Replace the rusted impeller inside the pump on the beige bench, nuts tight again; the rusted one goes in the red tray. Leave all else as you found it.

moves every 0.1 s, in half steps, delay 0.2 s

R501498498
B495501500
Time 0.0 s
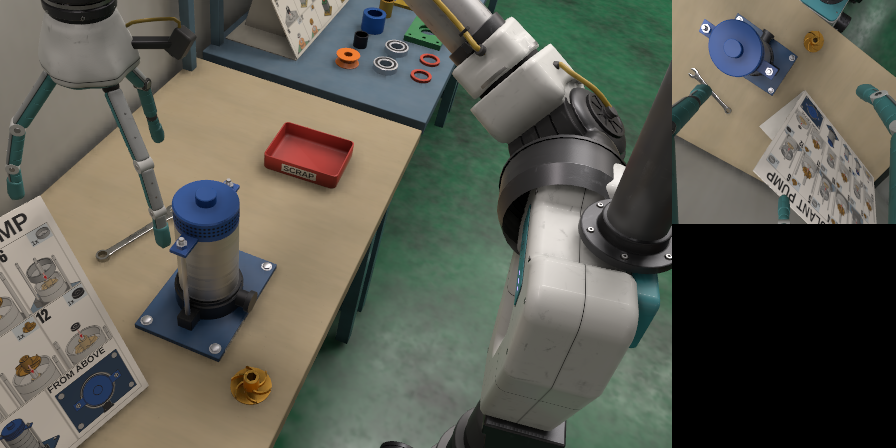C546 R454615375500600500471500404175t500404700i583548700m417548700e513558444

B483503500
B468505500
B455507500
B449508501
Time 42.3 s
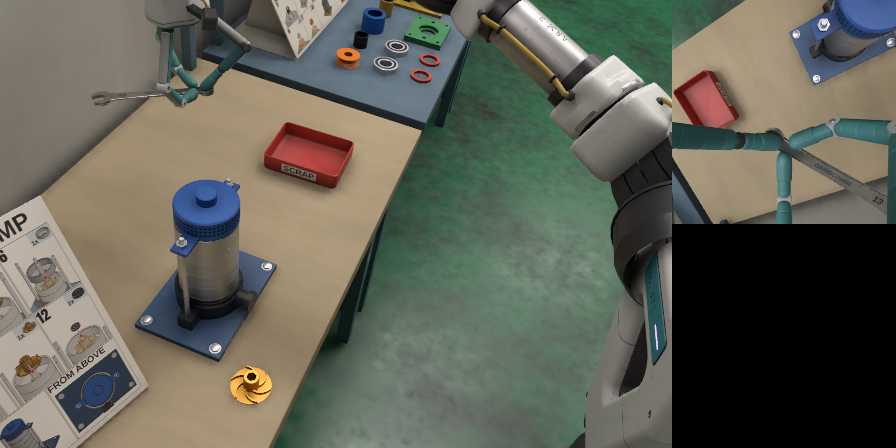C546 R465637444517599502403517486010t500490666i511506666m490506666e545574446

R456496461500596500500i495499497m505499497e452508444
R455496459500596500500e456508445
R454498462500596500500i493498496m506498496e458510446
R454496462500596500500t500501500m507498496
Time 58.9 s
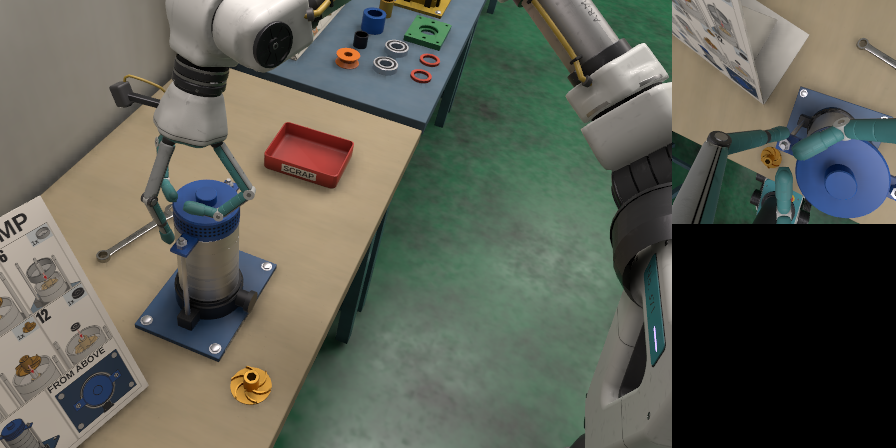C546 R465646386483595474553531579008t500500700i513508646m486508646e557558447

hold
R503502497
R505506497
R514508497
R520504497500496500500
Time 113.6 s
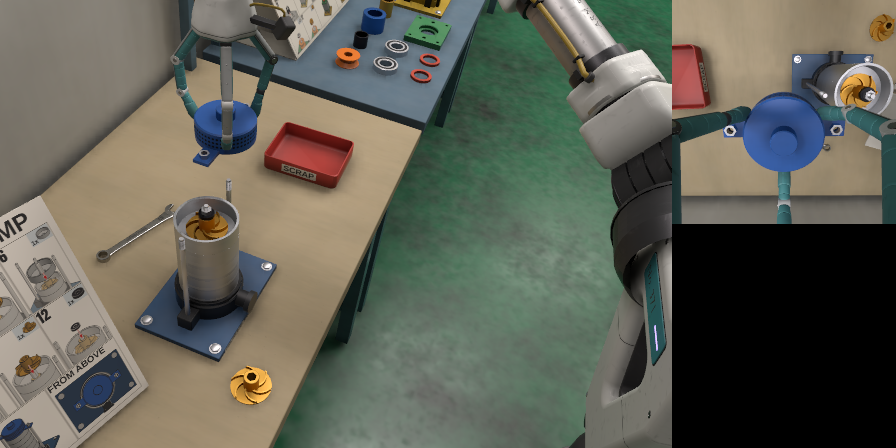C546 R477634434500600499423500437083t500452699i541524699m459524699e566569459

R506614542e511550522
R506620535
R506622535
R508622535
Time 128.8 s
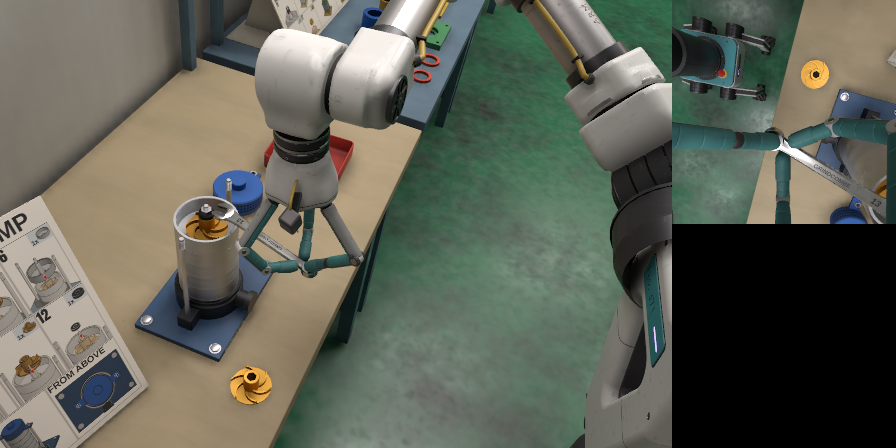C546 R508652377509599494420511558010t500489666i510505667m489505667e559562451

R483500508500496500500
R484500510500494500500
R483500508500496500500
R481500498500504500500i494499496m506499496
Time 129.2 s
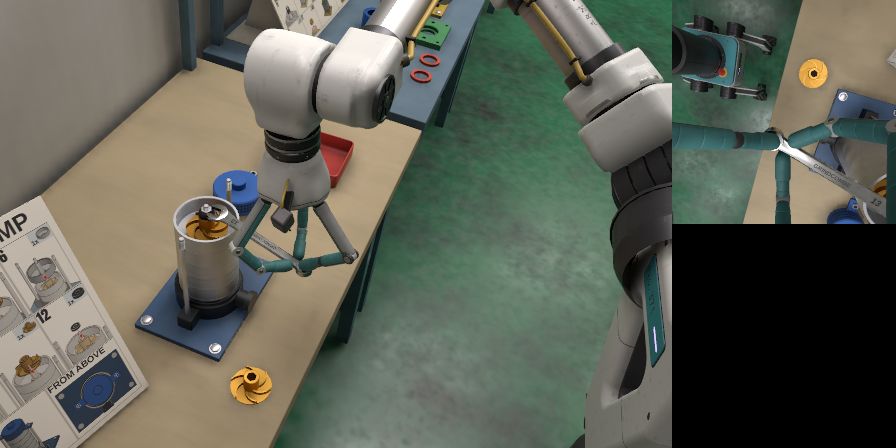C546 R506653379510599493419512557011t500489666i510505667m489505667e558564451

R484500493500508502500t500501500i493498496m507499496
R493500496500504502500m508498496
R500498500500500502500t500499501i495499497m506499497
hold
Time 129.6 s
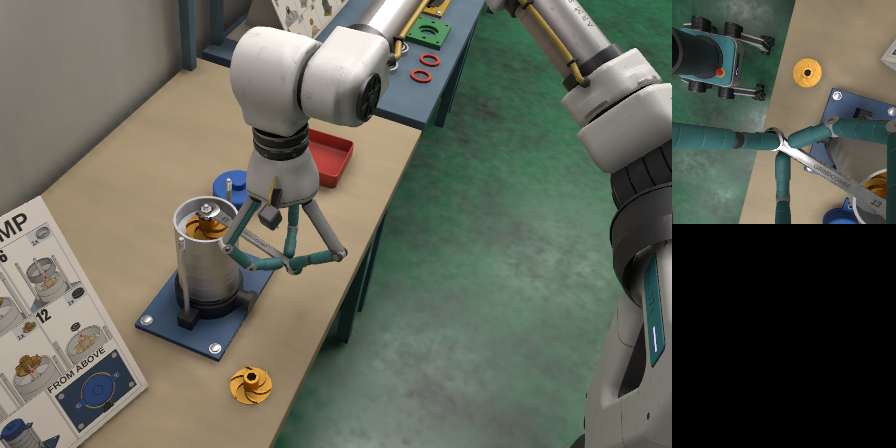C546 R503653379510599493420512558010t500489666i510505667m489505667e557564451

R502498500500498500500
hold
hold
hold
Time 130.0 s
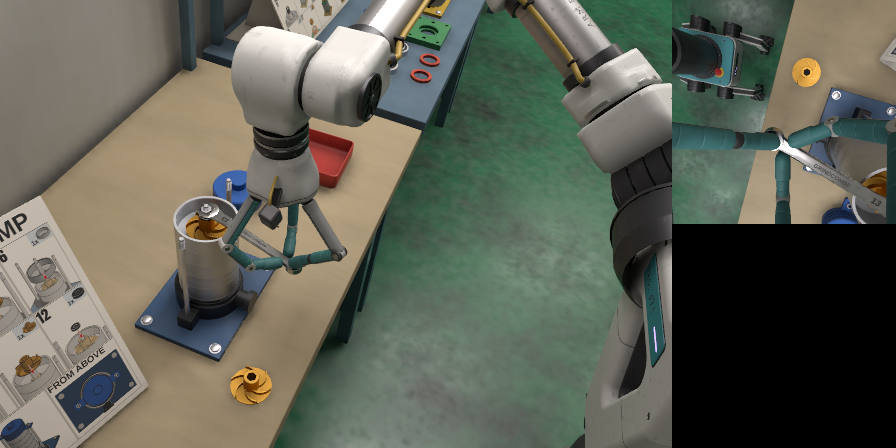C546 R503653379510599493419512558010t500489666i510505667m489505667e557564451

R507498503500494500500
R510498508500488500500
R513498513500484500500
R514498517500482500500
R515498519502480500500
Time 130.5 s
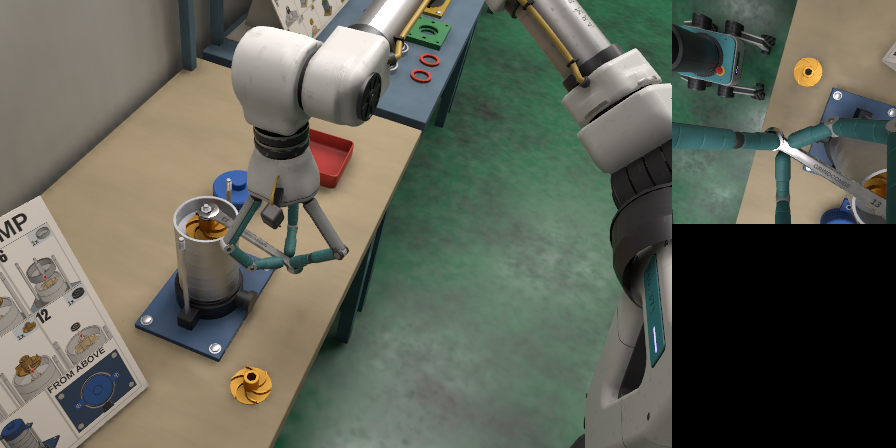C546 R504654380510599493418512555010t500489666i510505667m489505667e557565452

R516498523502478500500
R518498531502472501500i492498496
R519498539500468502500t500501500i492498495m506499496
R522498548500460500500e529514526
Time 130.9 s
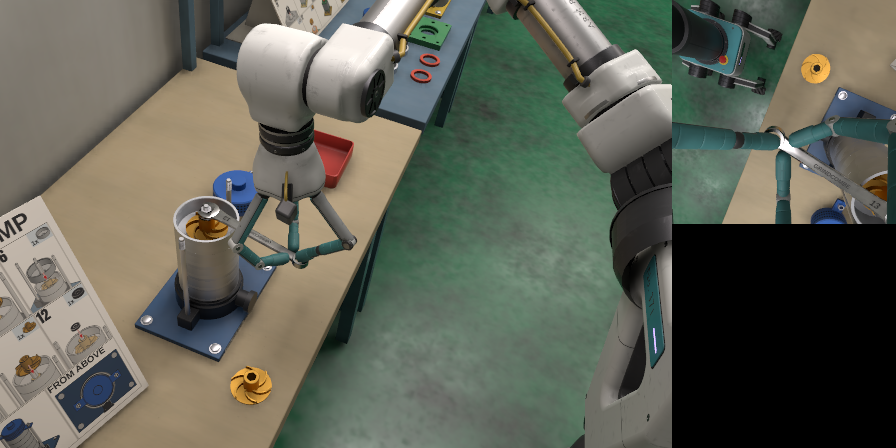C546 R506654383511599494412512546010t500489666i511506667m490505667e559566454

R519498555500456500500t500498501i493499496m504500497e534514529
R516498560500452500500e534518529
R512498561500450500500e534520529
R508498560500450500500t500500501i492498495m506499496e533518527
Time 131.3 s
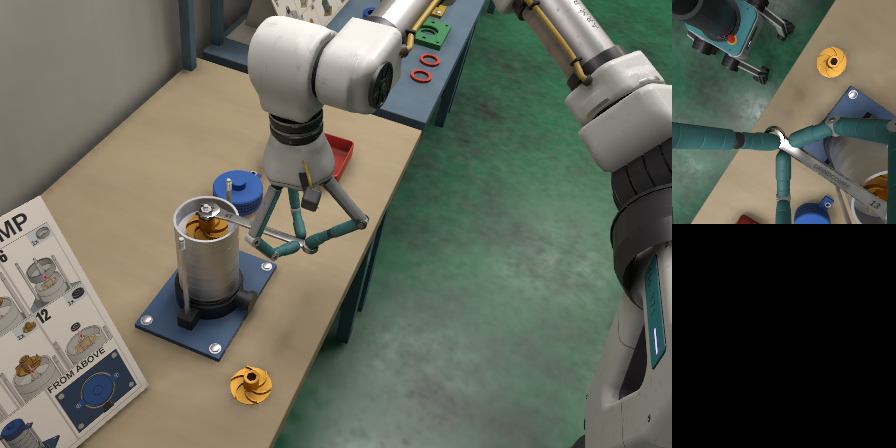C546 R508654390512599497404512527010t500489666i511505667m490505667e563568457

R504496559500450500500t500501500m507499496
R499496556500452500500t500502499i491498495m508498496
R494496555500452500500t500502499i490497495
R491498556502450500500t500503499i490497494m510497495
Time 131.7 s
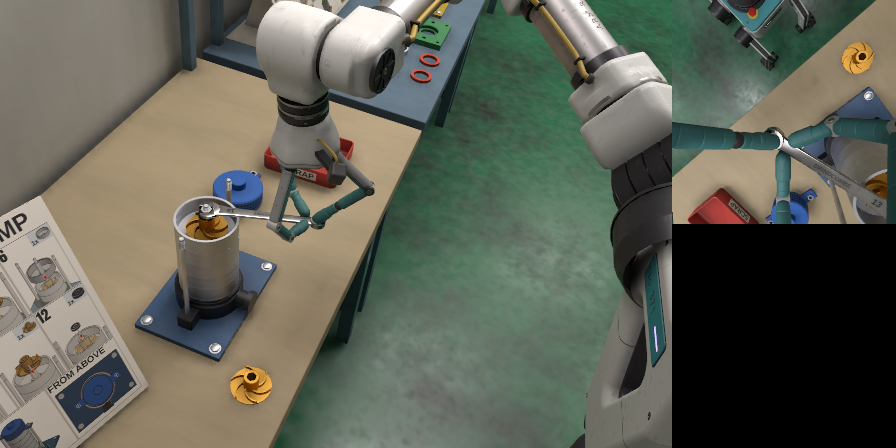C546 R510654400512599500401512499011t500489666i511505667m489505667e569571462

R486498555502450501500t500499501i493499496m506499497
R484498553502450501500t500498502i494499497m505500498
R479496550500452500500t500498501
R475496551500452500500
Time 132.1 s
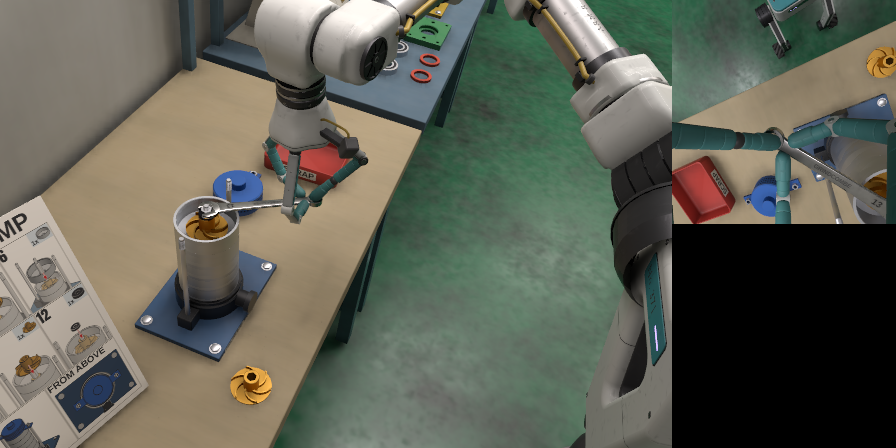C546 R508654410512599503405512471010t500489666i511505666m489505666e572574465

R472498548502450500500e503512505
R468498547502450501500e500506502
R467498543502452501500m506499497
R469496534500458502500t500501500i493498496
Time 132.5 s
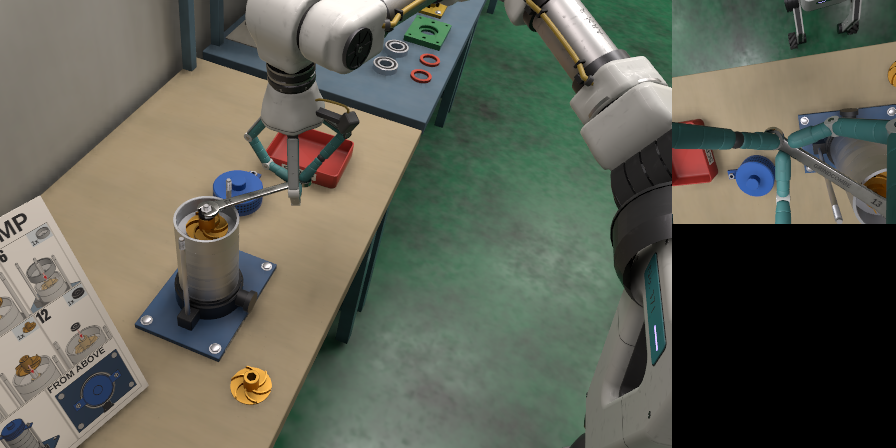C546 R504654420510599507419512443011t500489666i511505667m489505667e573577466

R475496526500468500500i492498495m507499496
R485496514500480500500t500502499m508498496
Rt500499501i494499497m505500498
hold
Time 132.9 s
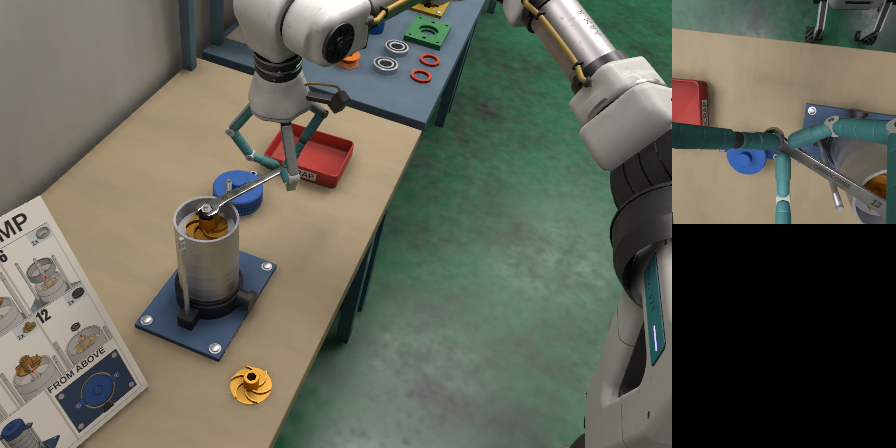C546 R499654426508599509433512427010t500489666i510505667m489505667e572577466

hold
hold
R508498492500508500500
R515498486500514500500
R516496488500514500500
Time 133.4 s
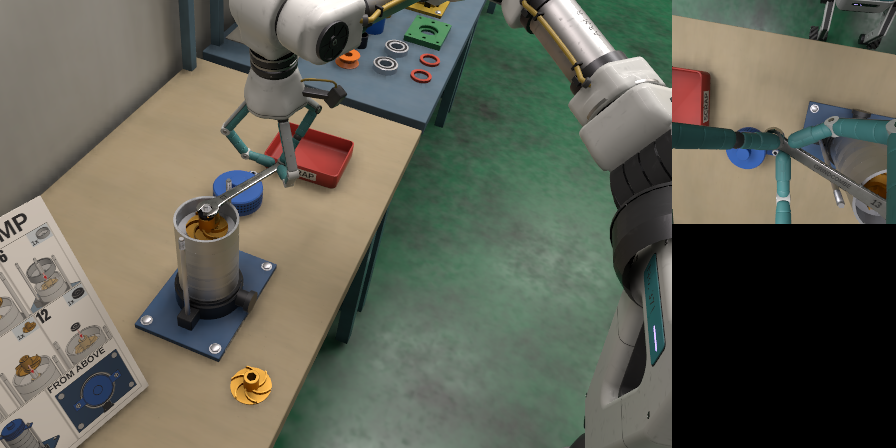C546 R498654427508599509436512424011t500489666i510505667m489505667e572578466

R513494495
R507494504
R505496511500498500500m505499497
R506496517
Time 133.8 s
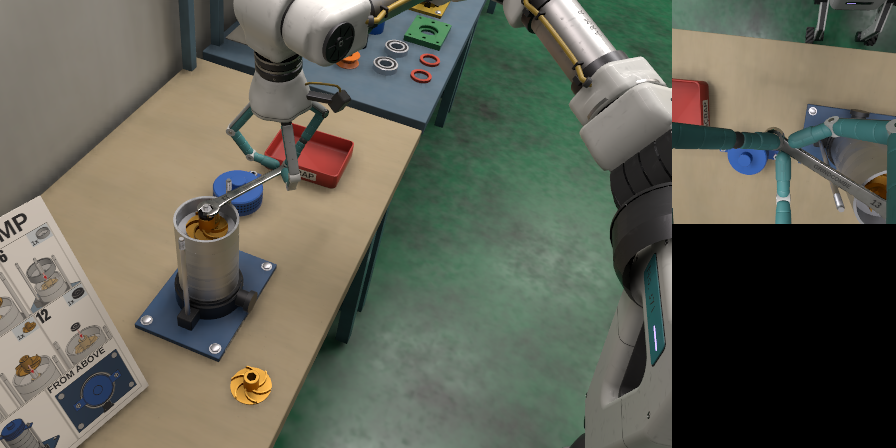C546 R500654426509599509431512429011t500489666i510506667m489505667e573577466

R509494520
R513488522500498502500
R515484519
R511484512
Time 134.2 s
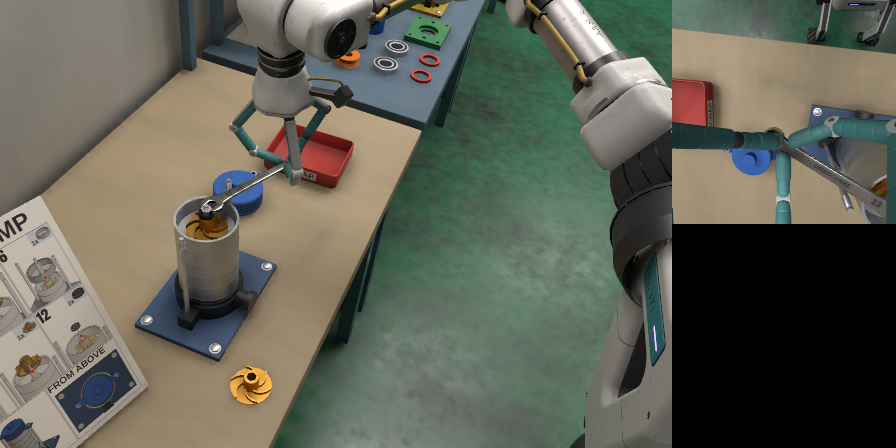C546 R501653428509599509432512428011t500489666i511505667m489505667e574578467

hold
hold
hold
R500474498500504500500
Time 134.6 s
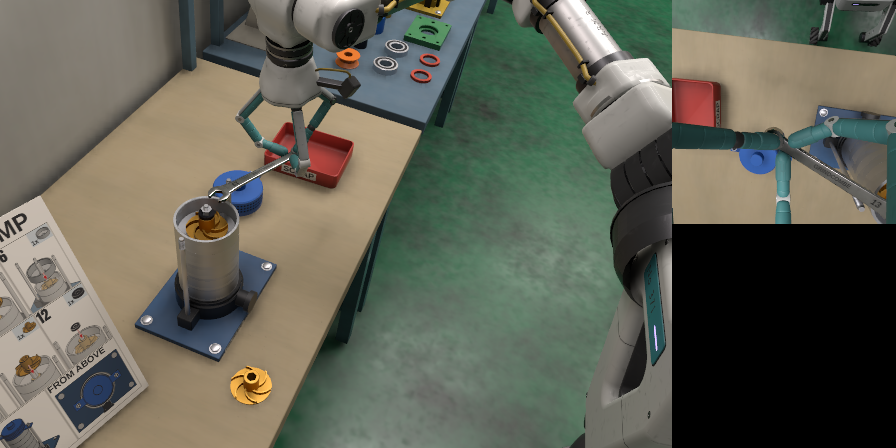C546 R502651431508599509432512428011t500489666i510505667m489505667e577578468

R493452496500512500500
R476444493500532500500e477470481
R456452490500552498500
R439470486501572498500
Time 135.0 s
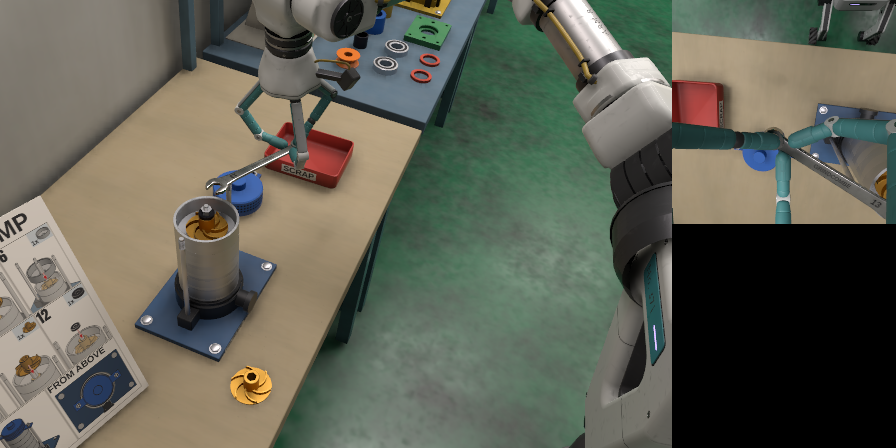C546 R501647431508599508429512430011t500489666i510505667m489505667e577577468

R428482484501584498500
R426492483501590498500e433488458
R425496485501592498500e436490457
R425496485502592500500e438488455
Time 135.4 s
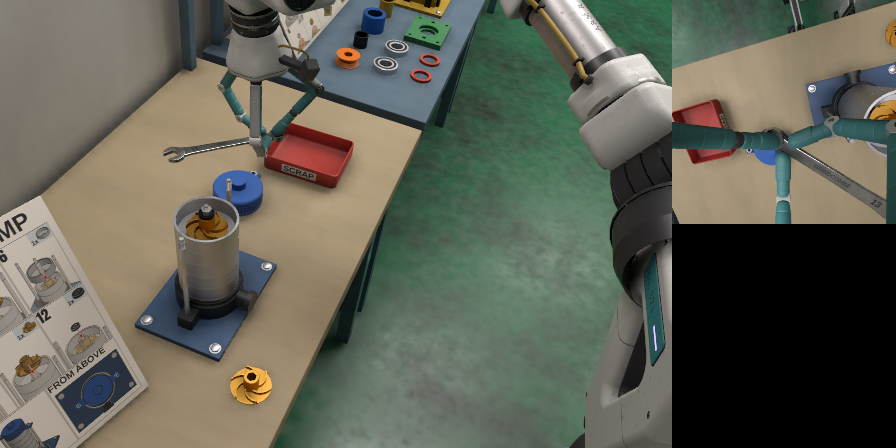C546 R490643429514599504406514470011t500489666i510505667m489505667e566572461

R425498485500592500500e438496457
R425498485500592500500e445498458
R425498485500594500500e447500457
R425496485500594500500e449502457
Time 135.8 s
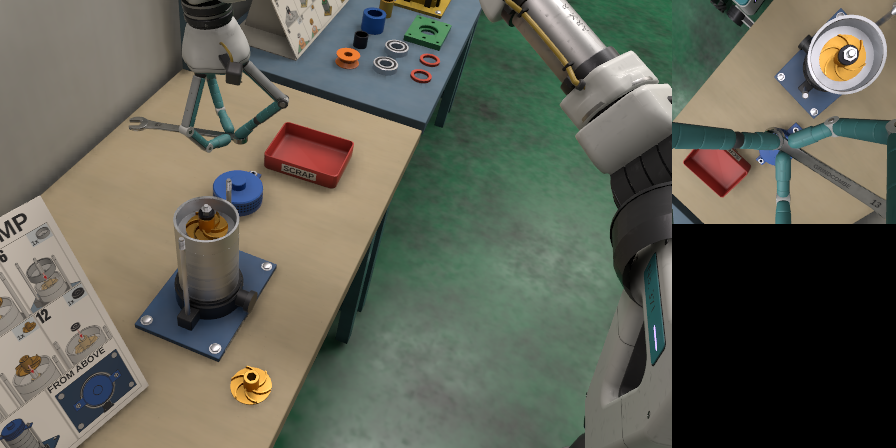C546 R479643427515599497402516516011t500489666i510505667m489505667e558570455

R426496483500594498500e450504454
R428496484500592498500e452504454
R428498484498592500500e455504457
R428496484498592500500
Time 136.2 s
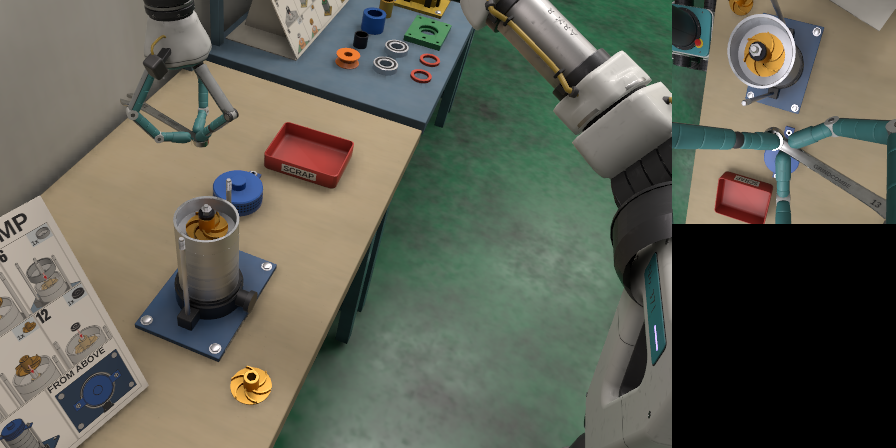C546 R466643424513599489425517563011t500489666i510505667m489505667e549570447

R426496485498592500500
R428496482498594500500
R428496482500594500500
R430496482499594502500e464504453
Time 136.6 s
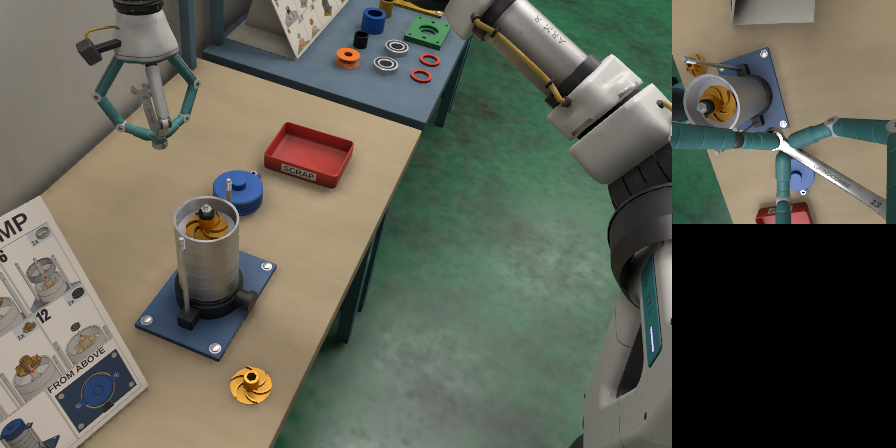C546 R454643421507598482467519592011t500489666i510505667m489505667e542570440

R430496482499592502500e467502454
R430500482499592502500e464502453
R432502483499588502500
R447534484499574502500
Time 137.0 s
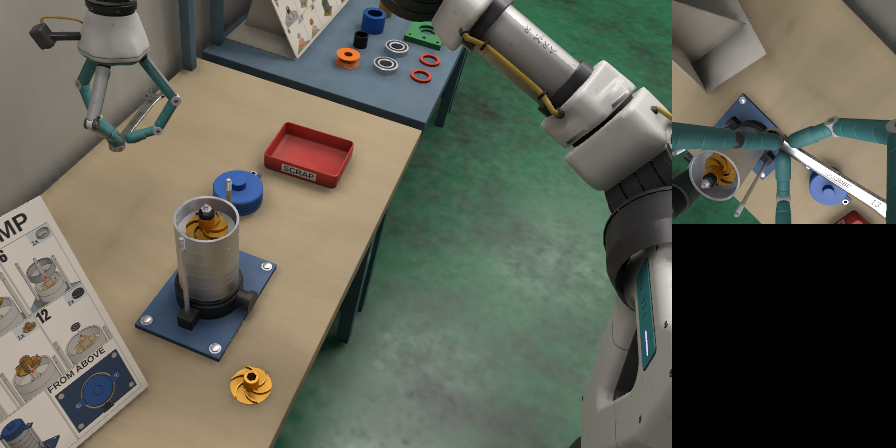C546 R439643418495598480525520595011t500489666i510505667m489505667e536570431

R460568487500556502500
R478606493500534502500
R493628496500518502500e486554510
R500644498
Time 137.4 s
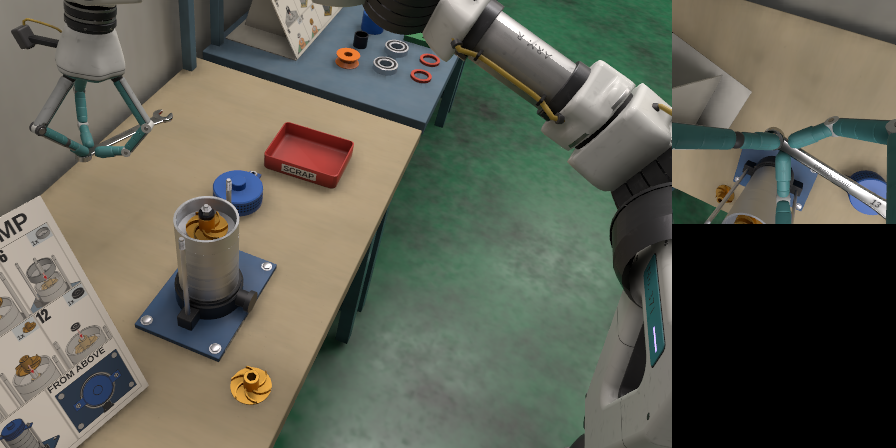C546 R431650417489598483555521581011t500489666i510505667m489505667e532573427

R501650498500504500500
R503644497500504500500
R503632497e484572493
R503606497
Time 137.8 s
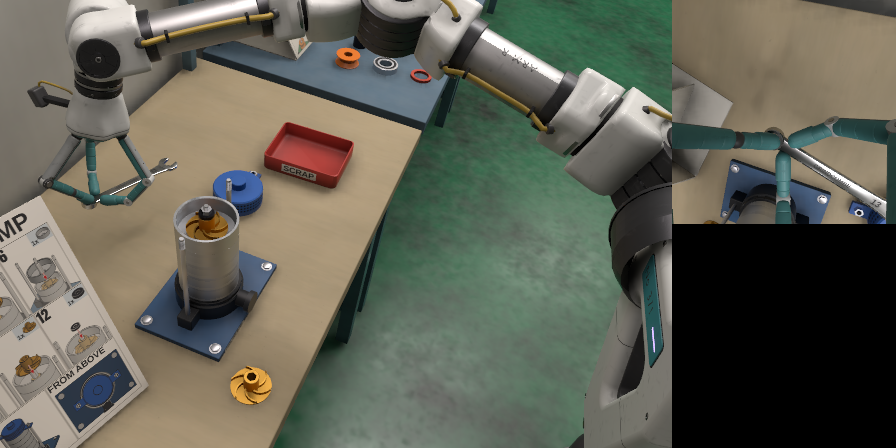C546 R430674416488598483559521578011t500489666i510505667m489505667e530582429

R503582497500502502500
R503562497
R503550497
R501542498t500499500i495498497
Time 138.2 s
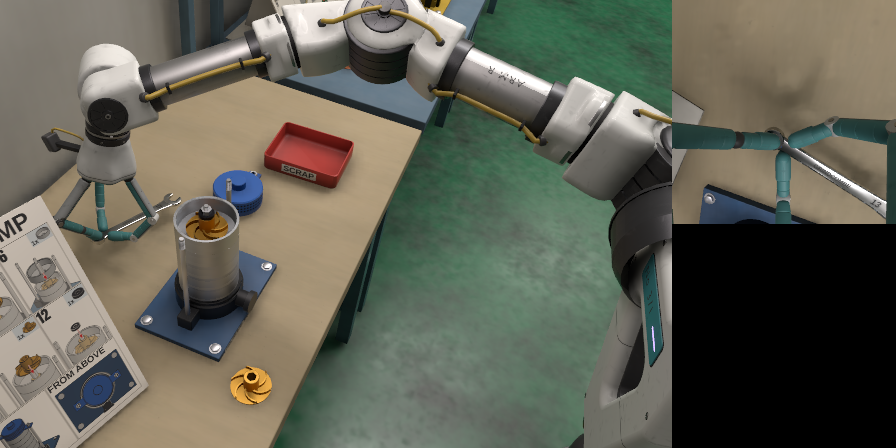C546 R430691416487598483561521577011t500489666i510505667m489505667e528592429

R503538495
R503524497
R503512497502500500500t500502499i496499498m504499498
Rt500503498i495498497m505498497
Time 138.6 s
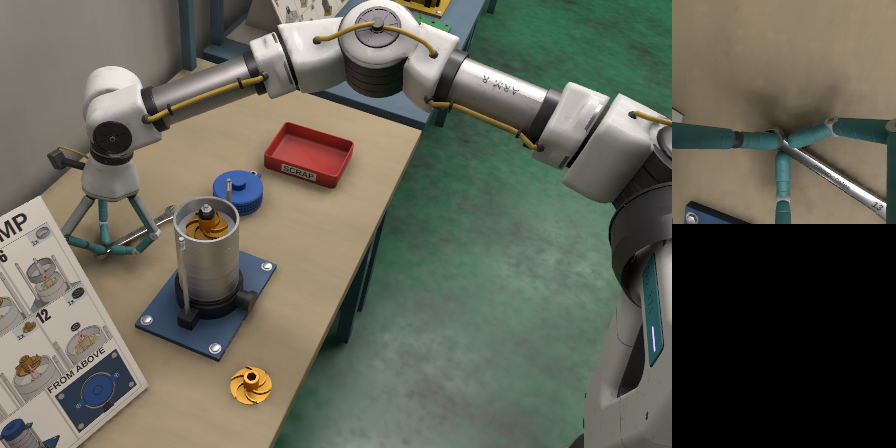C546 R430699416487598483561521576011t500488666i511505667m489505667e528597428

Rm506498497
Rt500502498i493497496m507497496
Rt500502499m508497496
Rt500503499i492497496
Rt500503499i491497495m509497495
Ri490496495m510497495
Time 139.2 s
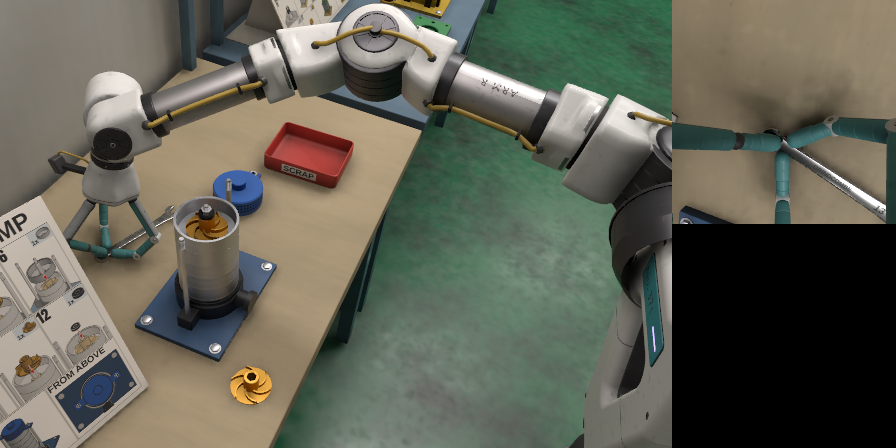C546 R430700416487598484561521577009t500490665i511504666m489504666e527598428

R504494499t500501500i492498496m508498496
Rt500498502i495500498m505500498
hold
hold
hold
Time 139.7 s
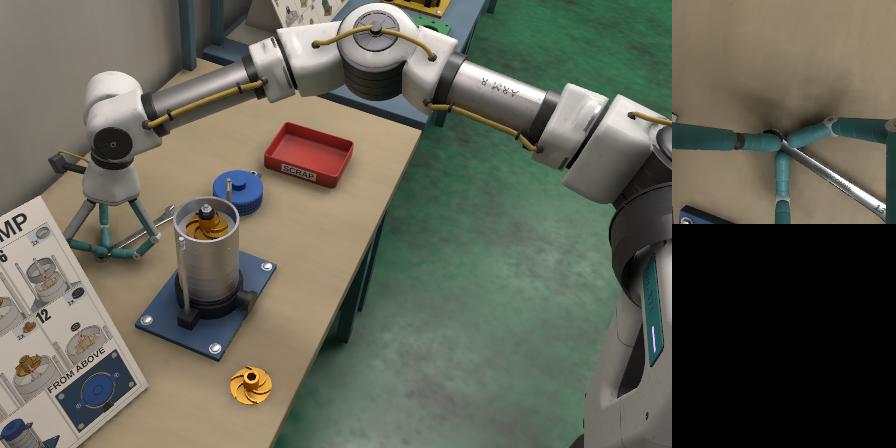C546 R430700416487598484561521577009t500490665i510505667m489505667e527598428

R501496498499500502500i497500499m503500499
R501496498497500503500i500499500m500499500
R503496497493500506500t500499500i501500500m499500500
R503498497490500509500t500500499
R504496499488500511500t500499500i501501500m499501500
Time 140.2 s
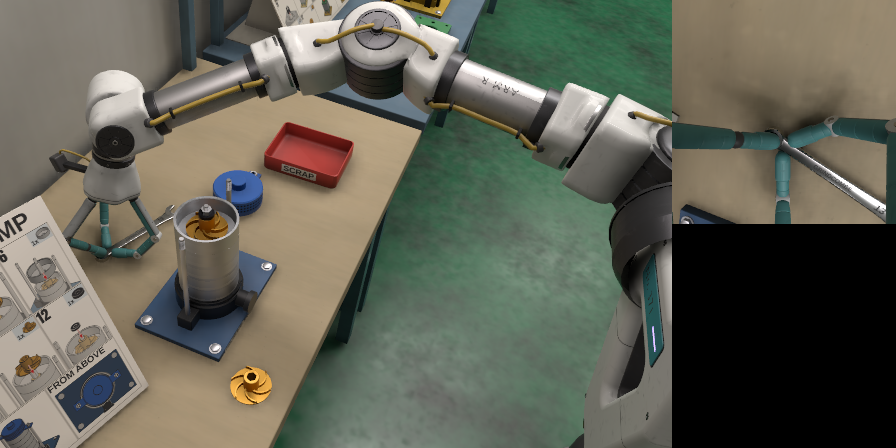C546 R430700416486597482561523576011t500488667i511505667m489505667e528598429

R504494499486500511500t500498500i501501500m499501500
R504494499488500511500t500492501i506505500m494505500
R501494498490500509500t500489501i509506500m491506500
R503494497493500506500t500491501i508506500m492506500
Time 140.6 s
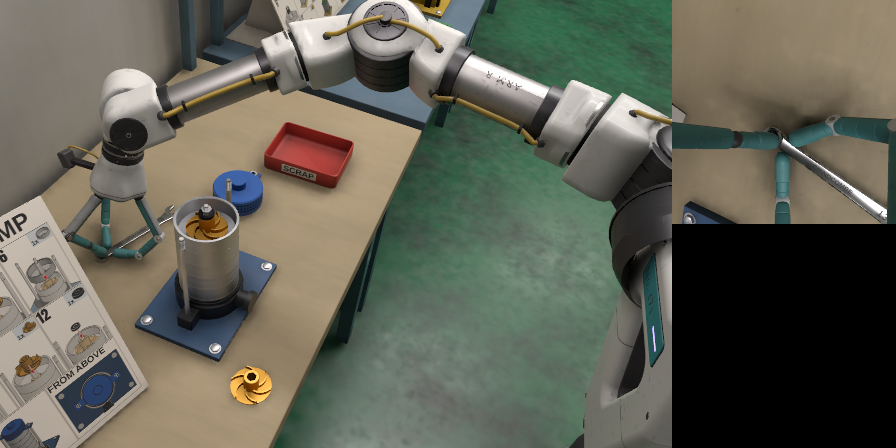C546 R430699416480595475559532574017t500485666i513506667m487506667e532598435

hold
hold
R501496498t500499500
hold
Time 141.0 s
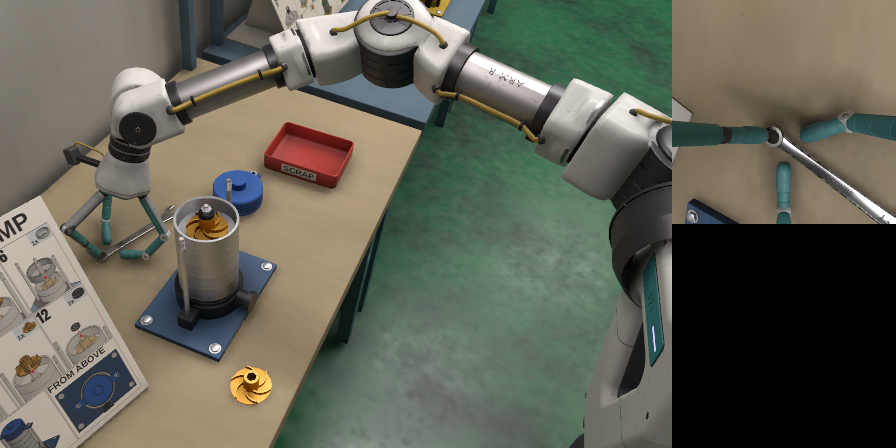C546 R430699416478593472558535573035t500476667i521512667m479512667e533598437

hold
R503474497e499488496
R503450497t500503500i498499500m502499500
R505418497502496500500t500505500i496498500m504498500
R509400496503492497500m504498500
R511376493505488497500t500502499i498499499m502499499e505440495
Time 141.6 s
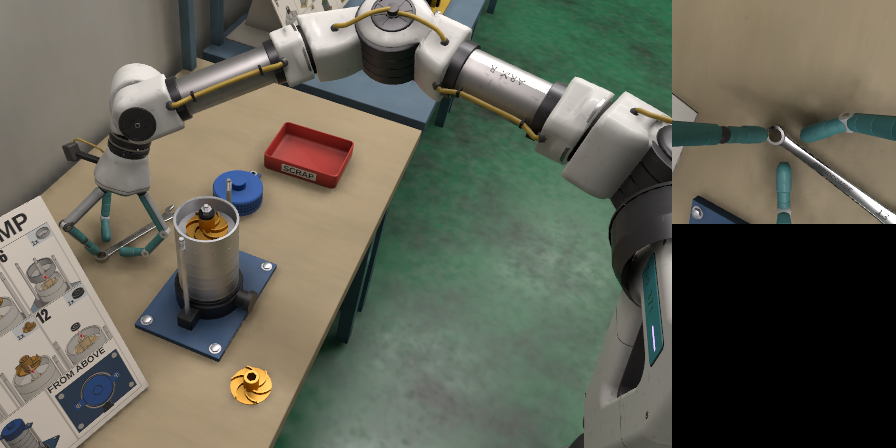C546 R430696416478593472558536573036t500476667i521512667m479512667e533596437

R514360490507484494500t500504498i495497498m505497498
R518346488507482494500t500500501i499499500m501499500
R518342488509482494500t500500501i500500501m500500501
R518344490509482494500t500498501e499436471
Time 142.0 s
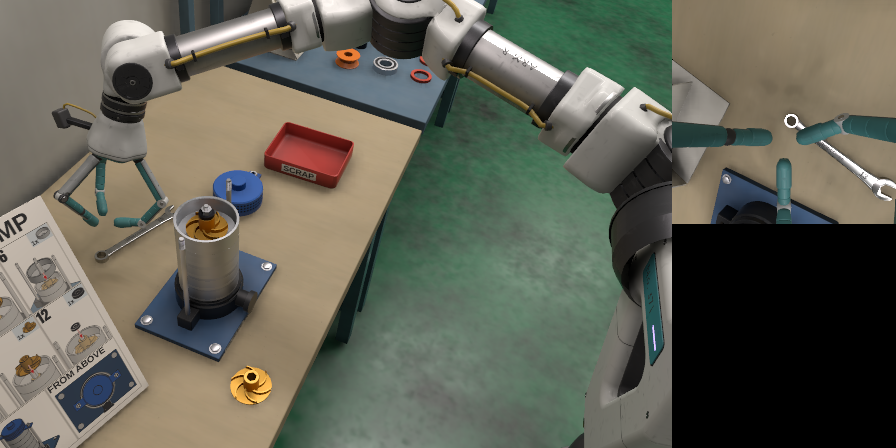C546 R432675415481595473553532578023t500482666i515509666m484509666e536583438

R522352489509480494500e498436466
R539378483511478493500e506442480
R558408474513472493500e521446495
R588444463519466491500
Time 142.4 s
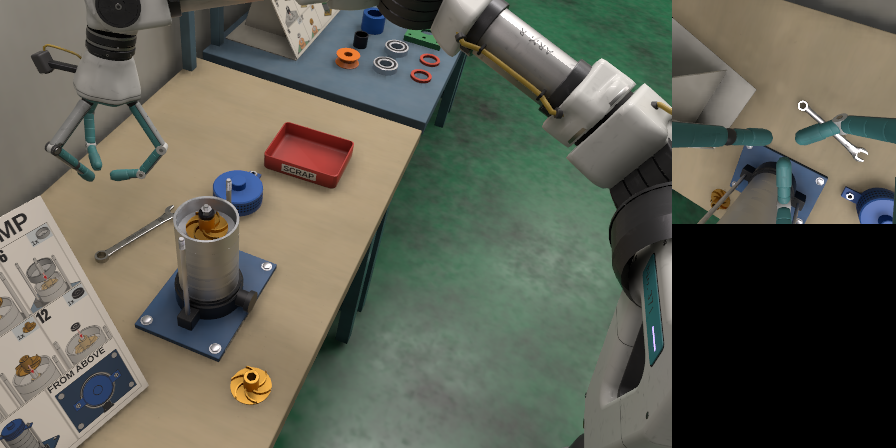C546 R434653414486596476547528584026t500481667i516510667m483510667e537574435

R612472453522458491500
R631488446525454492500
R638494443525452492500e561450531
R629496447523456494500e555454524
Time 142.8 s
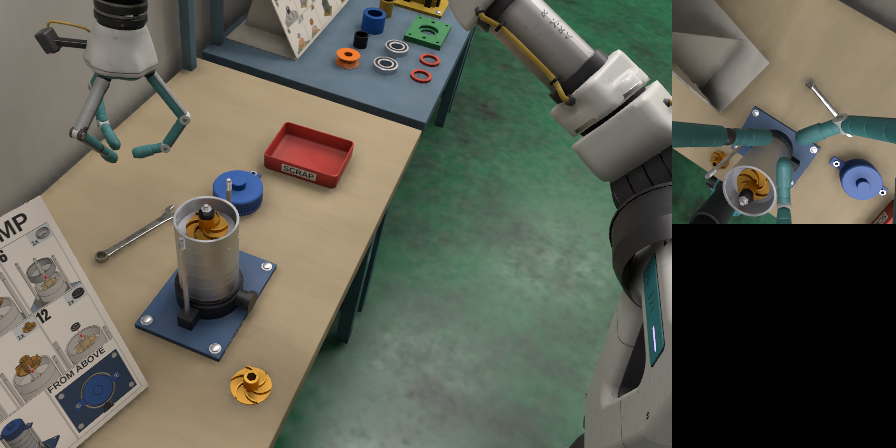C546 R447642410494598483531518593026t500480667i517510667m483510667e543563437

R610500453519464495500e543462515
R579514467514474497500
R548528478508484498500
R524542488
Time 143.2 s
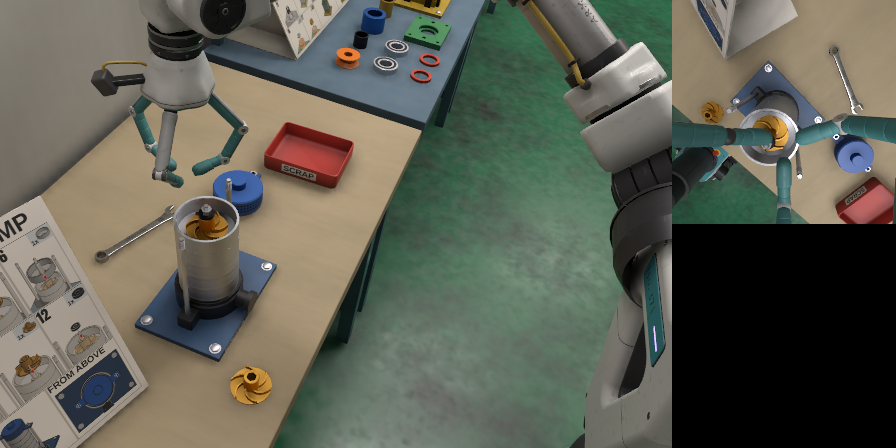C546 R470641402499600497505503600026t500480667i517510667m483510667e554554442

R511550493501496498500
R503550497
R501546498
R501532498
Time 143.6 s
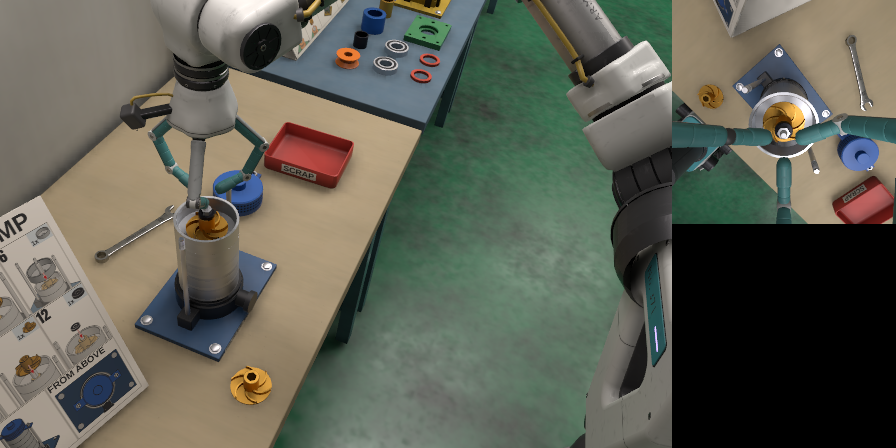C546 R474647400500600500500500600026t500480667i517510667m483510667e554555443

hold
hold
hold
hold
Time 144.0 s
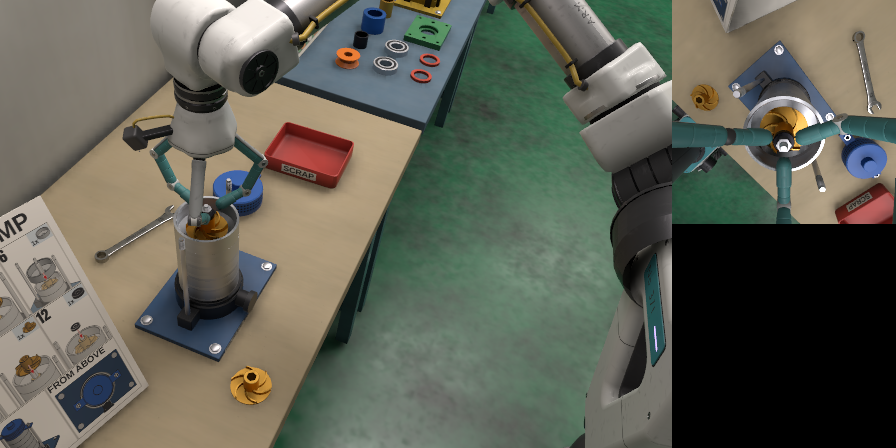C546 R475654400501600500500500600026t500480667i517510667m483510667e553558443

hold
hold
hold
R500498498
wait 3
Rt500503500i498499500m502499500
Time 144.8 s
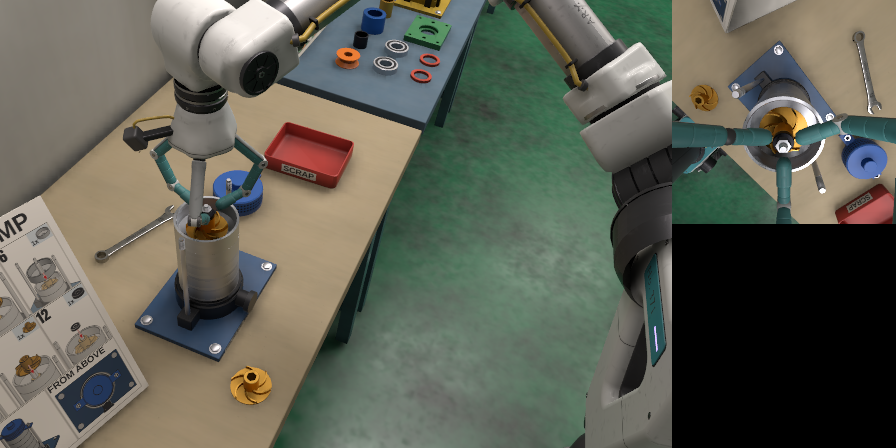C546 R474654400500600500500500600026t500480667i517510667m483510667e552558443

Rt500505500i496498500m504498500
hold
Rt500505500i496497500m504498500
Rt500505500i496497500m504498500
Rt500505500i496497500m504498500
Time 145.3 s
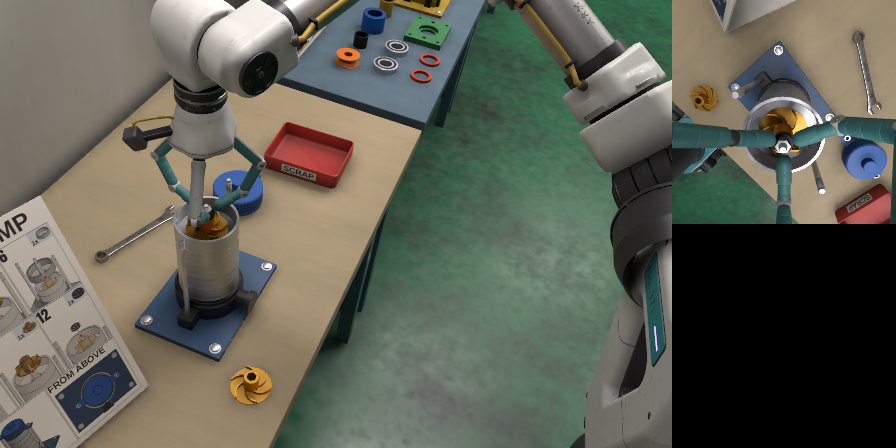C546 R474654400500600500500500600017t500485667i513508667m487508667e552558443

Rt500499500i496498500m504498500
Rt500502499i498499499m501499499
Rt500504497i496498497m504497497
Rt500508495i494496495m506496495
R501498498500492500500t500507496
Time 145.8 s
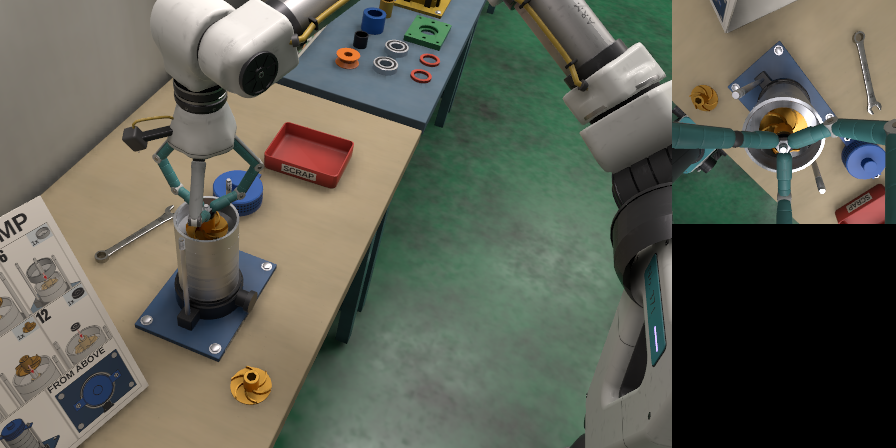C546 R474654400500600500500500600010t500488668i510505668m490506667e552558443

R501498498500452500500t500506497m506497497e499510506
R501498498500406500500
R501498498500370500500e499534521
R501498498500354500500t500505498
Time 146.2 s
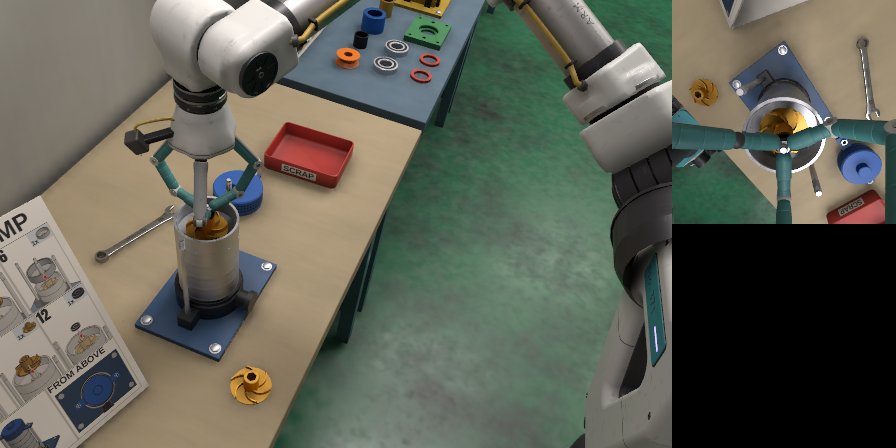C546 R474654400501600500486500599009t500489666i509505666m491505666e552558443

R502498500500348500500e499536521
R501498498500348500500
R502498500500348500500e500530516
R501498498500348500500
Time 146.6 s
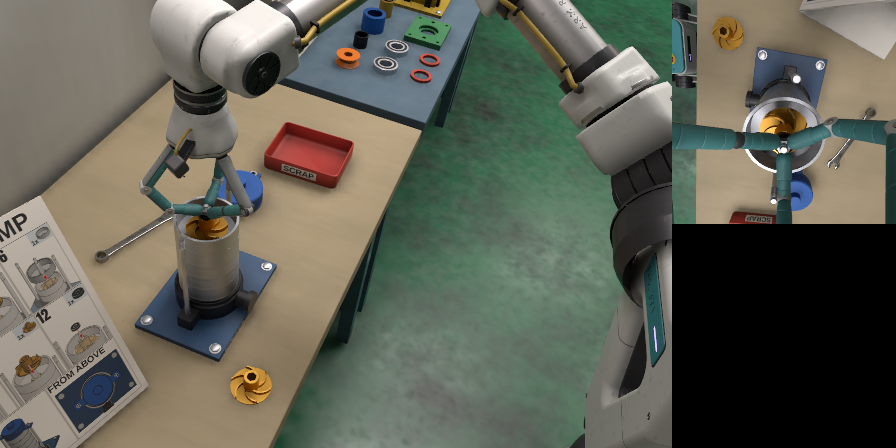C546 R474654400500600500418500557009t500489667i509505666m491506666e552564446

R501498498500346500500
R501498498500346500500e497532513
R502498500500346500500
R501498498500346500500e498526511
